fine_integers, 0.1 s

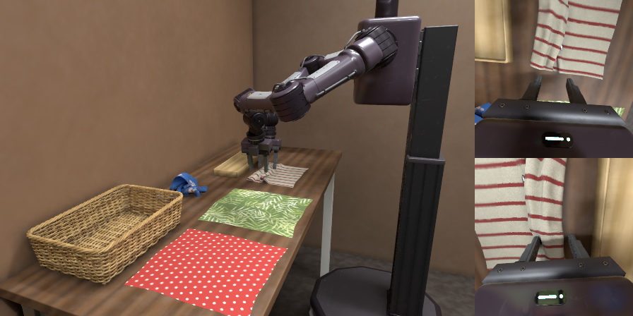R 489 -48 18, 0 14 -99, 100 0 0, 58. L 462 136 66, 0 -21 -98, -100 0 0, 51. Base. Camera 28 1334 489, 38 -88 -29, -92 -39 -3
48854,-4791,1794,-21450,-21491,-1462,5834,46206,13590,6634,21124,-21118,2229,5052,0,0,0

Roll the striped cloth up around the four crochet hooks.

48803,-4776,2741,-21458,-21484,-1470,5834,45556,13191,6580,21117,-21121,2244,4752,-7,8,0
